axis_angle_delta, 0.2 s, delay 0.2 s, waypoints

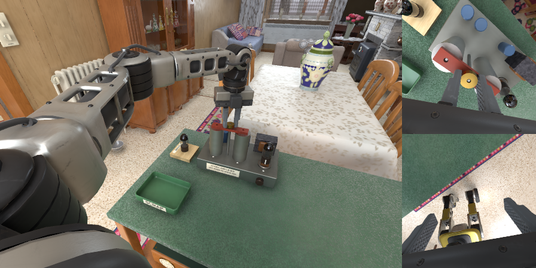R 370 -161 1257, 0 0 -100, 0 -100 0, 110. L 550 378 966, 0 0 -100, 77 -64 0, 25. Base. Head 45 35. Camera 102 63 1301, 57 58 -57, 71 -70 0

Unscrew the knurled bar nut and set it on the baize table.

right position: 0.0 0.0 0.0
left position: 0.0 0.0 0.2; rotation: 0.00 0.00 1.00 53.5; gripper: 1.4
base: 0.0 0.0 0.0
head: -0.5 -0.2
